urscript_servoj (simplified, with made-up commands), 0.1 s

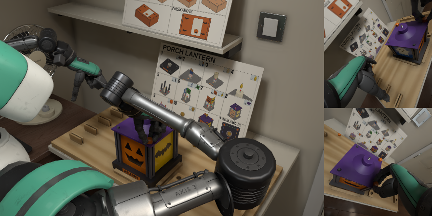R joints 99 37 -81 125 -120 101 -88, 442 -51 1024, 0 0 -100, 99 -17 0, 10, tips 15 34 124, 24 60 125, 6 59 126, -10 43 56, -22 42 51. L joints 120 73 -102 115 94 -60 10, 495 228 1045, 0 1 -100, -84 55 0, 72, tips 15 12 123, 15 -106 123, 6 -44 75, -10 -40 67, -22 -39 61. Torso joints 241. Base. Camera -119 -508 1556, 69 51 -52, 59 -81 0
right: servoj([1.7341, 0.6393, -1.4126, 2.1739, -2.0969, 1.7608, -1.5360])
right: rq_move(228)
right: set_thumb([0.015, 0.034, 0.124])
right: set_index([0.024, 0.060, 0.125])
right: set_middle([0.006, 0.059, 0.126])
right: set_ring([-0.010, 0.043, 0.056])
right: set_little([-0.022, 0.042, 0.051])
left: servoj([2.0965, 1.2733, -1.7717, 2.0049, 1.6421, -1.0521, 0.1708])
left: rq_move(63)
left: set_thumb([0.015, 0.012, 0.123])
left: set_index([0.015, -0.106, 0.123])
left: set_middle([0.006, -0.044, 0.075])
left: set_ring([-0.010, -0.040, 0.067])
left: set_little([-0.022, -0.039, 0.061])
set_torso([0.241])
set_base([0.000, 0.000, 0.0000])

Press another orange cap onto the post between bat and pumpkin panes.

right: servoj([1.7350, 0.6392, -1.4116, 2.1744, -2.0955, 1.7621, -1.5357])
right: rq_move(255)
right: set_thumb([0.015, 0.043, 0.121])
right: set_index([0.023, 0.055, 0.123])
right: set_middle([0.006, 0.054, 0.124])
right: set_ring([-0.010, 0.044, 0.056])
right: set_little([-0.021, 0.042, 0.051])
left: servoj([2.0966, 1.2738, -1.7716, 2.0057, 1.6420, -1.0523, 0.1711])
left: rq_move(64)
left: set_index([0.015, -0.105, 0.123])
left: set_middle([0.006, -0.044, 0.074])
left: set_ring([-0.010, -0.041, 0.067])
left: set_little([-0.021, -0.039, 0.059])
set_base([0.000, 0.000, -0.0003])
